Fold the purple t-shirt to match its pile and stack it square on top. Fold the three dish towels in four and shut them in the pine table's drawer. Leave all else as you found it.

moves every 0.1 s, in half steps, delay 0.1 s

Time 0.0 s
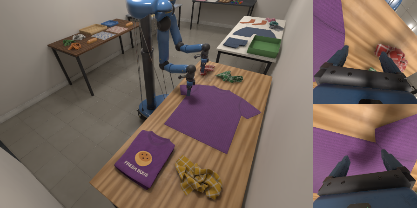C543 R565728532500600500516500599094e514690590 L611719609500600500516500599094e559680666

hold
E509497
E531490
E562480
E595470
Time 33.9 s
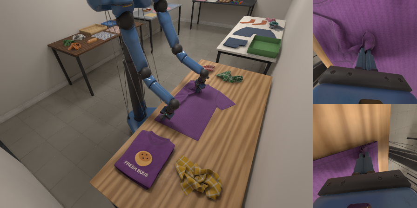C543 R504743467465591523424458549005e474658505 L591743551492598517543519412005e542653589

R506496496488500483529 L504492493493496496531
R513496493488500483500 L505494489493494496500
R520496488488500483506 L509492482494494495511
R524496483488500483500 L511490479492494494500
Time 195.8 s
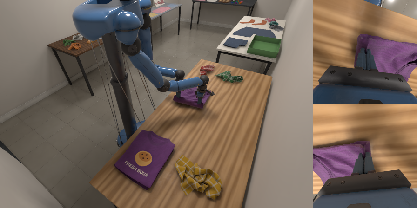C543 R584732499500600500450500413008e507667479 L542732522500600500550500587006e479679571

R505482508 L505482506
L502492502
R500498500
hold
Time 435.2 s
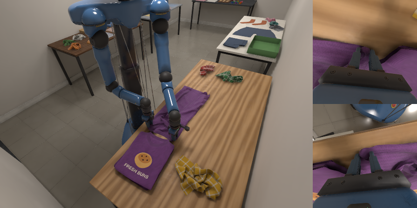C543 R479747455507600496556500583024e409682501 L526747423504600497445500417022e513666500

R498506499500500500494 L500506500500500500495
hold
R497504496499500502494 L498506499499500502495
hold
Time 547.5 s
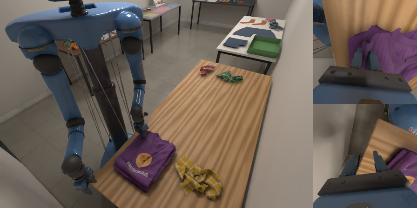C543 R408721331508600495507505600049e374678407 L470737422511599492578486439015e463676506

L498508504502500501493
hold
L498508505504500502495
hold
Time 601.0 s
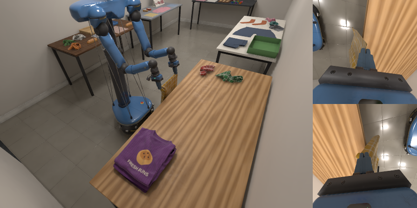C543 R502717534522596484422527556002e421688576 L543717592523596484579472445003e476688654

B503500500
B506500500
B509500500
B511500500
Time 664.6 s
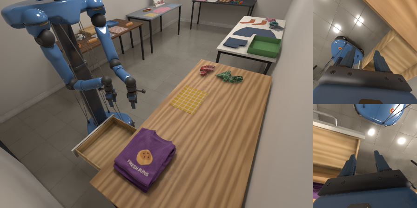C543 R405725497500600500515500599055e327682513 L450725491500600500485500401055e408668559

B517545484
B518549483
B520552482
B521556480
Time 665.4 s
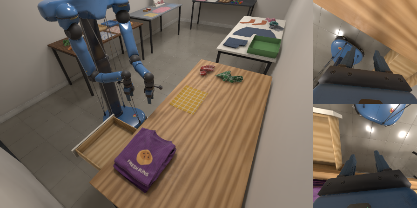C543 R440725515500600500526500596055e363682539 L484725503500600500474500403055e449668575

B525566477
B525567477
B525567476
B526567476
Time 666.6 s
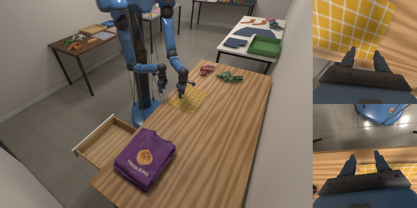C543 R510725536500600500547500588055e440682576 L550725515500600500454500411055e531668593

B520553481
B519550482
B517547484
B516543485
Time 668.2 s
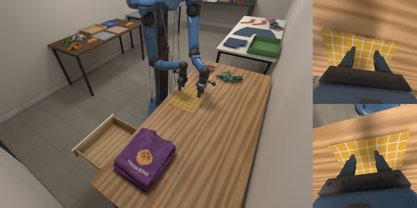C543 R550725541500600500557500582055e489682590 L588725515500600500443500418055e582668595

hold
hold
R504512504 L502512505
R505524507 L502524510
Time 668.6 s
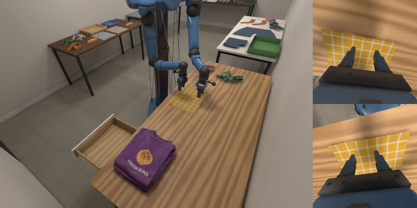C543 R551725542500600500557500582055e489682590 L588725516500600500443500418055e582668595

R506536510 L503536513
R508544511 L505544513
R506548510 L505548512
R505548507 L505548507500502500500
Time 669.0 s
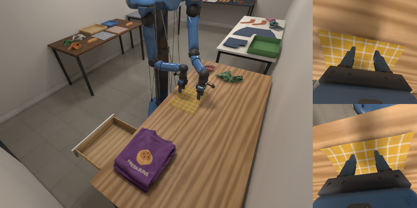C543 R552734544500600500557500582055e489682591 L589734518500600500443500418055e583669598

R503550504 L503550504
R502548501 L500548500
R500536500 L498536499
R500524500 L497524501
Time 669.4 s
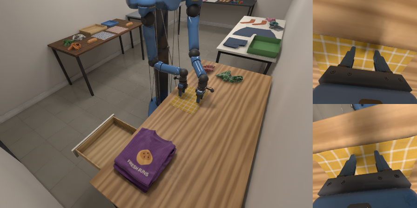C543 R553745544499600500557500582055e489682591 L590745519500600500443500418055e583669597

R500512500 L499512502
hold
hold
L500500500
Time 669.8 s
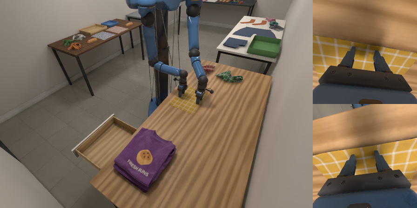C543 R553747544500600500557500582055e489682591 L589747519500600500443500418055e583669596

R500502500 L500502500
R500506500 L500504500
R500508500 L500506500
R500508500 L500508500
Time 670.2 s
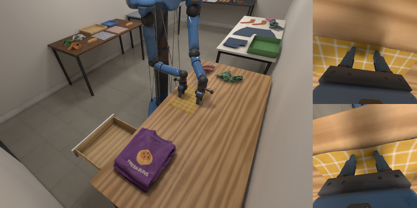C543 R553748544500600500557500582055e489682591 L589748519500600500443500418055e583668596

R500508500 L500508500
R500508500500500500494 L500508500500500500494
hold
hold
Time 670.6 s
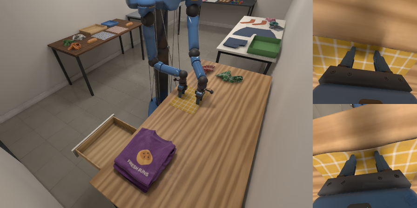C543 R553748544500600500557500582050e489682591 L589748519500600500443500418055e583668596

R498506499
hold
L500506500
R498506499500500500494 L500506500501500503494
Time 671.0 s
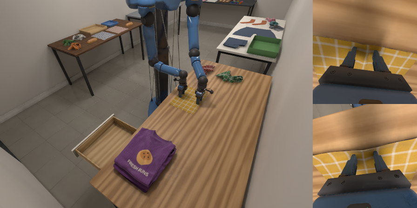C543 R553748544500600500557500582049e489682591 L589748519500600500443500418049e583668596

hold
R499506502500500500494 L499506502500500500494
hold
R498506499502500501494 L500508500500500500494
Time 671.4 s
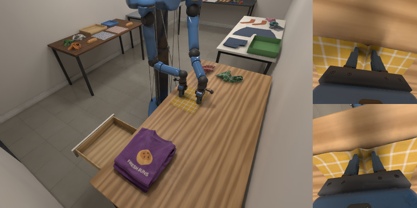C543 R553748544501600500557500582038e489682591 L589748519500600500443500418038e583668596

hold
R500506500499500502494 L499508502502500501493
hold
R498508499500500500494 L500506500500500500495
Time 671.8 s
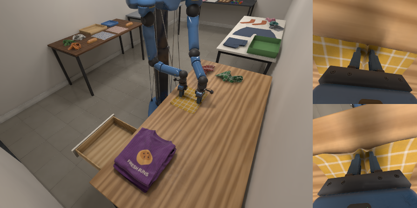C543 R553748544500600499557501582027e489682591 L589748519500600500443500418027e583668595

hold
R498506499502500501493 L501508503501500503493
hold
R498506499500500500494 L500508500502500501494
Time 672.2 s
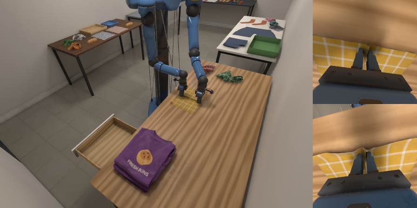C543 R553748544500600500557500582016e489682591 L589748519500600500443499418016e583668596

hold
R497508501500500500497 L500508500500500500496
hold
R498506499
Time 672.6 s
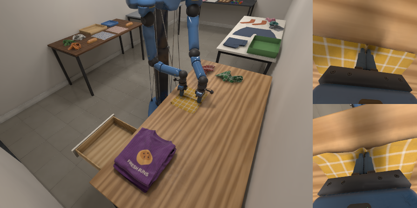C543 R553748544501600500557500582006e489682591 L589748519500600500443500418005e583668595

hold
R498506499501500503495
hold
R499506502500500500500
hold
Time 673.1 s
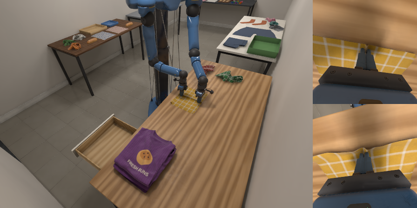C543 R553748544500600500557500582002e489682591 L589748519500600500443500418005e583668596

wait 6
L501506503
R499504502
L501508503
hold
R500506500
hold
hold
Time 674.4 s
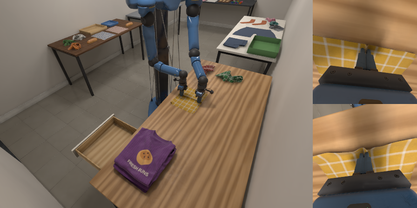C543 R553748544500600500557500582002e489682591 L589748519500600499443499418005e583668596

hold
R499504502 L501510503
hold
R500506500 L501508503
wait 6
R500504500
hold
L501510503
R500506500
L501508503
hold
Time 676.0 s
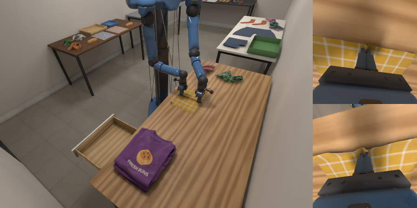C543 R553748544500600500557500582002e489682591 L589748519500600499443499418005e583668596

hold
hold
R500504500
L501510503
hold
R500506500 L501508503
hold
hold
hold
hold
hold
R500504500 L501510503
hold
R500506500 L501508503
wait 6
L501510503
hold
hold
R500496500 L501500503
R500486500 L501490503
R500472500 L500476500502500501495
R499464502 L500464500
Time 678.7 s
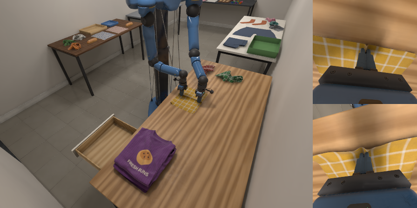C543 R553747544500600500557500582002e488682592 L589747519500600500443500418004e583669596

R499462502 L499462502
R499462502 L499462502
R500462500 L500462500
R501464498 L500464500
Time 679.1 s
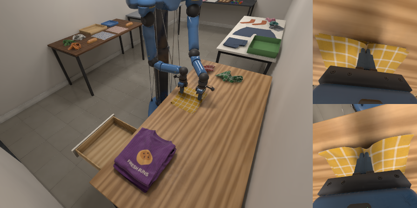C543 R553737545500600500557500582002e488682592 L589738519500600500443500418003e583670598

R501472498 L500472500
R500480500 L498482499
L498490499
hold
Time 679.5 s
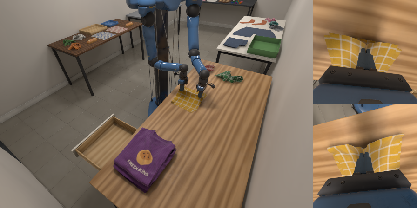C543 R553732544500600500557500582002e489682591 L589733519500600501443500418003e583670598

hold
R500500500
hold
R500508500 L500508500
R500516500 L500516500
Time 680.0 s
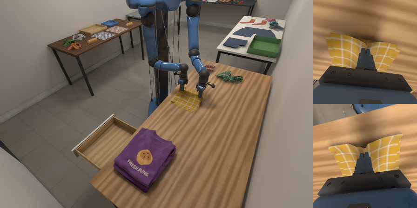C543 R553733544500600500557500582002e489682591 L589733519500600501443500418003e583670598

R499524502 L500524500
R499530502 L500530500
R500534500 L500532500498500499500
R500532500 L500532500
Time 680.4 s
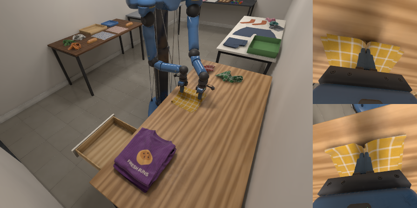C543 R553738544500600500557500582002e488682592 L589739519500600501443500418003e583669598

R500532500500502500500 L500534500
R500532500 L500532500
R500524500500500500500 L502524501
R500516500 L500516500
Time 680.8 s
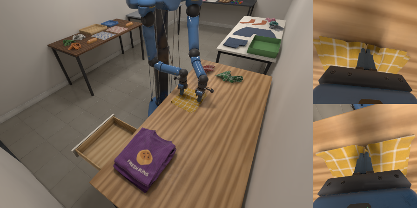C543 R553745544500600500558500582002e489682591 L589745519500600500443500418003e583669596

L500512500
R497504501
hold
L500498500
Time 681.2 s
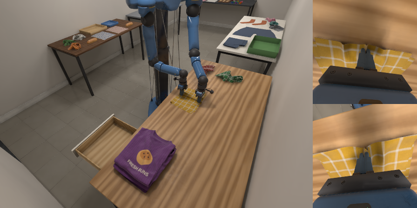C543 R553746544500600500558500582002e489682591 L589747519500600500443500418003e583668596

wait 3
L500502500
hold
L500502500
L500502500500500500516
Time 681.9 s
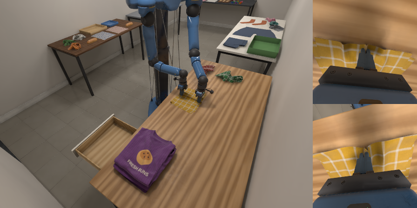C543 R553746544500600500558500582002e489682591 L589748519500600500443500418003e583668596

L500502500
hold
hold
hold
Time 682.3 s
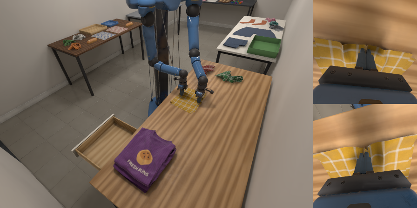C543 R553746544500600500558500582002e489682591 L589748519500600500443500418012e583668596

hold
L500498500
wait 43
L500500500500500500510
hold
hold
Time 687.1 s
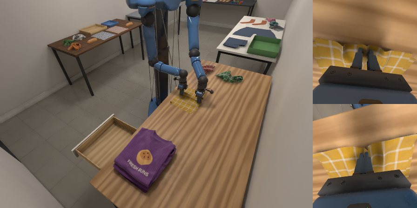C543 R553746544500600500558500582002e489682591 L589748519500600500443500418019e583668596

hold
L500500500500500500510
hold
L500502500500500500509
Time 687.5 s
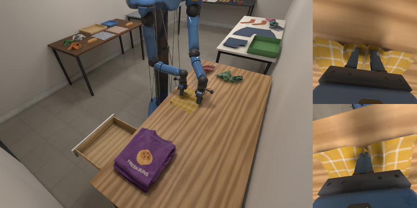C543 R553746544500600500558500582002e489682591 L589748519500600500443500418039e583668596

L500504500
L501504498500500500510
L500504500
R500504500 L500506500
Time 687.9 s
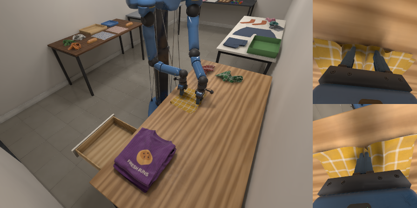C543 R553746544500600500558500582002e489682591 L589748519500600500443500418057e583668596

hold
L502504501
hold
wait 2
L500498500500500500506
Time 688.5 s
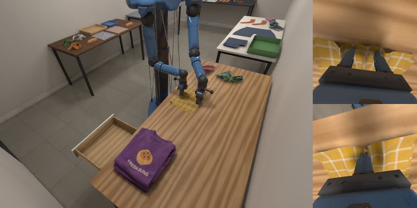C543 R553746544500600500558500582002e489682591 L589748519500600500443500418057e583668596

L497494501500500500515
L495492502
L494488504500500500517
L493490505
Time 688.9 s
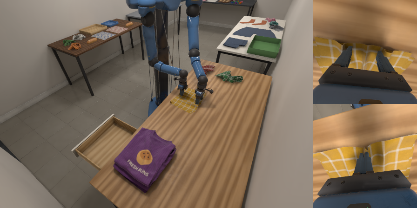C543 R553746544500600500558500582002e489682591 L588746519500600500443500418083e582669597

L490496506500500500511
L488498507
L488500505
L491504505
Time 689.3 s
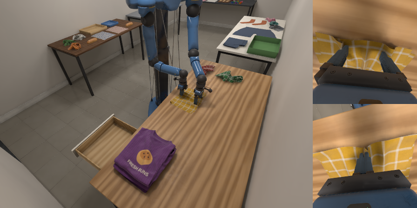C543 R553746544500600500558500582002e489682591 L586745521500600500443500418094e582670598

L496508504
L499510502
L500510500
L500506500
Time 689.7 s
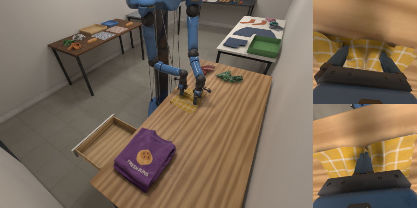C543 R553746544500600500558500582002e489682591 L585747521500600500443500418094e581670599

hold
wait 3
L500502500
L500504500
L500506500
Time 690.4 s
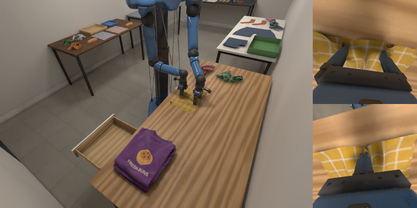C543 R553746544500600500558500582002e489682591 L585748521500600500443500418094e581670599

L500508500
L500508500
hold
L500508500502500501492
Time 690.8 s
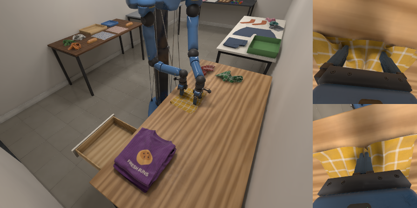C543 R553746544500600500558500582002e489682591 L585748521500600500443500418094e581670598

hold
hold
hold
hold
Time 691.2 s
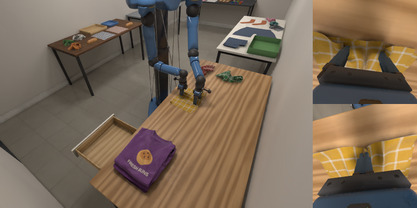C543 R553746544500600500558500582002e489682591 L585748521500600500443500418086e581670598

hold
L502506501500500500495
hold
L499508502
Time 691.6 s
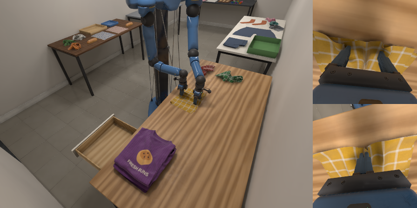C543 R553746544500600500558500582002e489682591 L585748521501600500443500418082e581670598

hold
L499508502501500503493
hold
L502508501
L502508501500500500500
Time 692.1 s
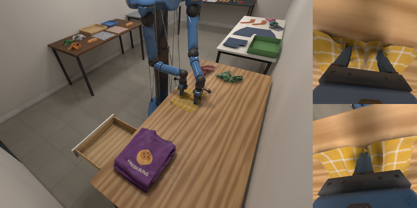C543 R553746544500600500558500582002e489682591 L585748521500600500443500418075e581670598

L502508501500500500494
hold
hold
hold
L499508502502500501494
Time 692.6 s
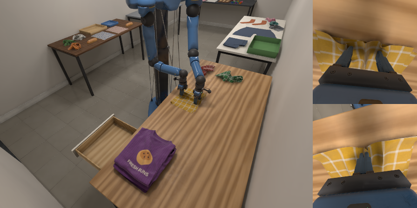C543 R553746544500600500558500582002e489682591 L585748521500600500443500418069e581670598

hold
hold
hold
L501508503500500500494
hold
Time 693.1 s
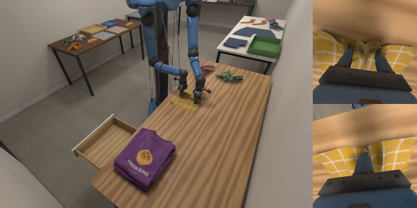C543 R553746544500600500558500582002e489682591 L585748521500600500443500418064e581670598

hold
hold
L499508502501500503493
hold
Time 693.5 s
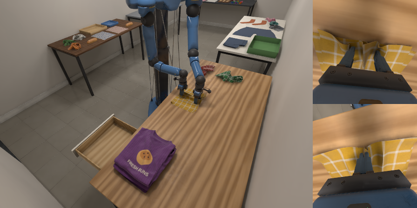C543 R553746544500600500558500582002e489682591 L585748521501600500443500418052e581670598

L502510501
hold
L499508502500500500494
hold
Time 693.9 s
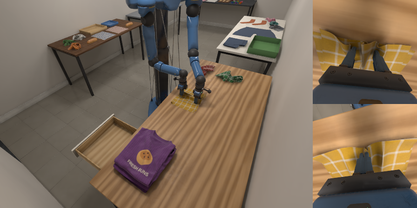C543 R553746544500600500558500582002e489682591 L585748521500600500443500418046e581670598

hold
hold
L502510501502502501494
hold
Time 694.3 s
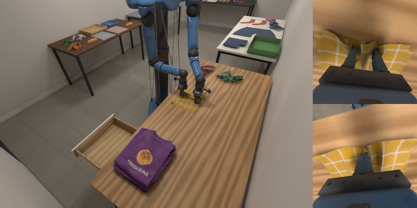C543 R553746544500600500558500582002e489682591 L585748521501600500443500418041e581670599

L501508503
hold
L501508503499500502494
hold
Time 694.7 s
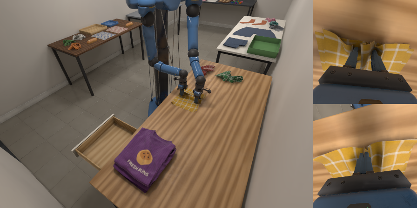C543 R553746544500600500558500582002e489682591 L585748521500600499442500418034e581670599

L499510502502500501500
L500508500
L499508502502500501494
hold
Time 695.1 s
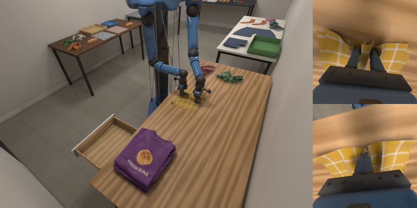C543 R553746544500600500558500582002e489682591 L585748521500600500442500418029e581670598

hold
hold
L501510503500500500493
hold
L499508502
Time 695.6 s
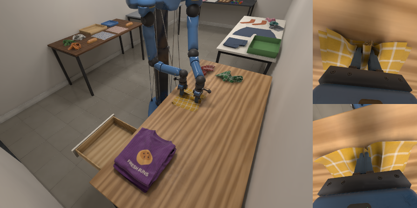C543 R553746544500600500558500582002e489682591 L585748521501600499443500418023e581670599

hold
L502508501501500503494
hold
hold
